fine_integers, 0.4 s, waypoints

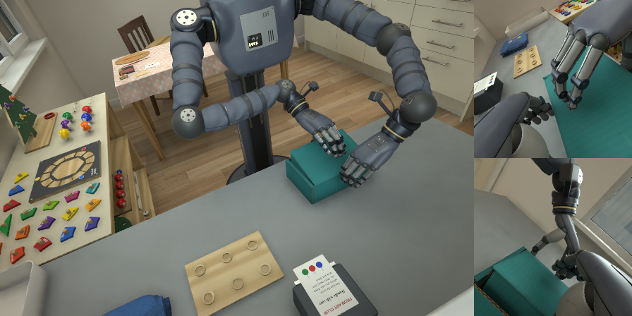R 480 26 861, 35 8 -93, 91 22 36, 91, tips 15 -8 124, 21 98 126, 4 99 125, -12 99 121, -27 97 106. L 575 54 833, -20 -1 -98, -9 100 1, 72, tips 14 -3 125, 20 -90 126, 4 -90 125, -13 -91 122, -27 -91 109. Base. Camera 997 -373 1410, -74 17 -65, 36 92 -17
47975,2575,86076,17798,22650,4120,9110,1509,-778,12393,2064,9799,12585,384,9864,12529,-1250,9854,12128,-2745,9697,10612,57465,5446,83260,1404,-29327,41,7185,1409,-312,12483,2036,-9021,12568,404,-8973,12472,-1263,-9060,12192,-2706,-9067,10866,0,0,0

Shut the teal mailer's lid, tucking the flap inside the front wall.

48746,2629,86607,17560,22366,4618,7738,1510,366,12584,2040,9767,12583,387,9884,12529,-1245,9872,12126,-2762,9869,10607,56888,5386,83269,1341,-29263,55,7182,1744,-410,12479,2211,-9094,12625,407,-8953,12474,-1260,-9075,12192,-2750,-9245,10781,5,-1,0
